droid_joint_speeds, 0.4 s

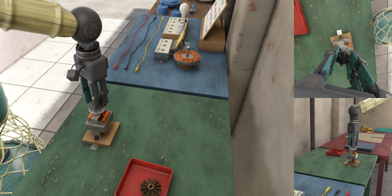R joints 140 14 49 100 139 67 170, 684 44 937, -1 -1 -100, -92 40 0, 31. Torso joints 407. Camera 1027 -427 1389, -27 73 -63, 94 35 0

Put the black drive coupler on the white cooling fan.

[-0.11, 0.09, 0.15, 0.00, -0.16, 0.09, -0.62, 0.48, 0.001]
